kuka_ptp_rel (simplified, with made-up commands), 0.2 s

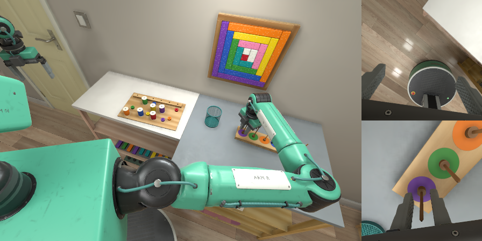R joints 115 104 -121 97 -97 84 -110, 368 -700 55, 1 -1 -100, -97 -25 -1, 26. L joints 110 40 -97 87 -75 97 -133, 637 238 296, 0 0 -100, 0 -100 0, 110. Torso joints 636. Base. Camera -77 -271 753, 62 -13 -77, -17 -98 2

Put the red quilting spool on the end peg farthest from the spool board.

R: PTP_REL {A1 0.05, A2 0.17, A3 1.18, A4 0.26, A5 0.05, A6 1.23, A7 -0.03}
